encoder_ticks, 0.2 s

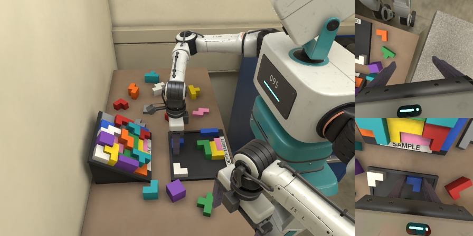R joints 79 34 -89 109 80 -88 -99, 410 -112 20, 0 0 -100, -10 -99 0, 55. L joints 96 72 -85 132 98 -97 80, 329 282 138, 0 0 -100, -34 94 0, 128. Torso joints 382. Base. Camera 526 560 778, -13 -73 -67, -99 17 1
2946,2431,1031,3283,2953,1048,921,55,3139,2867,1079,3545,3167,948,2961,128,382,0,0,2048

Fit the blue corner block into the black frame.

2946,2433,1033,3284,2955,1048,920,61,3139,2867,1079,3545,3167,948,2961,128,382,0,0,2048
